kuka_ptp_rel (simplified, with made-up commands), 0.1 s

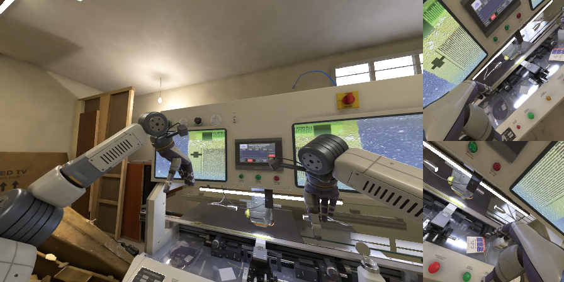R joints 114 6 -72 63 70 -98 53, 625 17 185, 0 0 -100, 100 0 0, 96, tips 15 -12 123, 21 106 124, 4 106 125, -13 107 122, -28 104 102. L joints 151 58 -105 81 101 -98 21, 486 393 273, 0 0 -100, -100 0 0, 96, tips 15 12 123, 21 -106 124, 4 -106 125, -13 -107 122, -28 -104 102. Torso joints 467. Base. Camera 124 46 376, 85 52 10, 52 -85 0

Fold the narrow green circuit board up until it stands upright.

R: PTP_REL {A1 0.00, A2 0.14, A3 0.04, A4 0.21, A5 0.03, A6 -0.04, A7 0.07}
L: PTP_REL {A1 0.07, A2 -0.04, A3 0.03, A4 0.08, A5 0.01, A6 -0.05, A7 0.10}
SET_base({forward -4.9, left 21.3, turn_left -2.26})
